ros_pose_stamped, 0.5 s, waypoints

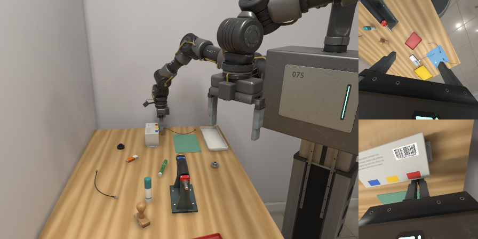R 48 -795 53, 5 7 -100, -65 -76 -9, 7. L 451 -72 387, 0 0 -100, 0 100 0, 110. Base. Camera 964 261 635, -66 -66 -36, -71 71 0
right_pose: {position: {x: 0.0482, y: -0.7948, z: 0.0526}, orientation: {x: -0.937, y: 0.346, z: -0.014, w: 0.041}}
right_gripper: {position: 0.0073}
left_pose: {position: {x: 0.4510, y: -0.0722, z: 0.3868}, orientation: {x: 0.000, y: -1.000, z: 0.000, w: 0.000}}
left_gripper: {position: 0.1100}
base: {forward: 0.0000, left: 0.0000, turn_left: 0.000}

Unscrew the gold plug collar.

right_pose: {position: {x: 0.0509, y: -0.7917, z: 0.0529}, orientation: {x: -0.898, y: 0.327, z: 0.103, w: -0.274}}
right_gripper: {position: 0.0192}
left_pose: {position: {x: 0.4511, y: -0.0727, z: 0.3865}, orientation: {x: 0.000, y: -1.000, z: 0.000, w: 0.001}}
base: {forward: 0.0005, left: 0.0000, turn_left: -0.001}
